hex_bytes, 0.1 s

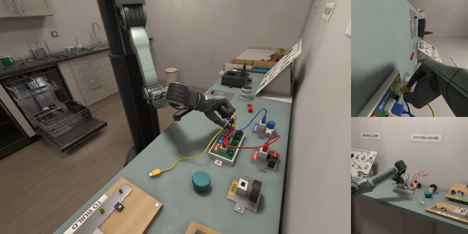R 201 391 507, 67 61 -42, 53 0 85, 4, tips 19 40 148, 21 73 150, 9 54 75, -13 52 67. Base. Camera 459, -3 56 83, 100 6 0

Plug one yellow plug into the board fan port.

800800800800800800FFF8038187F88067E87F3800800800800800800800800800
